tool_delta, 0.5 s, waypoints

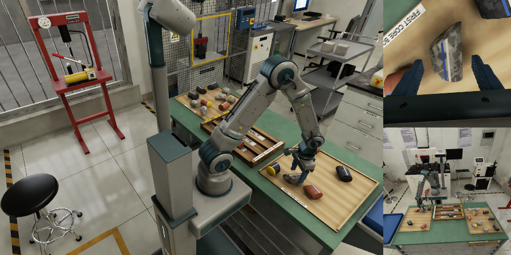R 488 819 708, -1 100 0, -8 0 100, 68. Base. Camera 886, -1 60 80, 100 1 0

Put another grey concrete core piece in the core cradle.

R499500522500500500500 B500500500
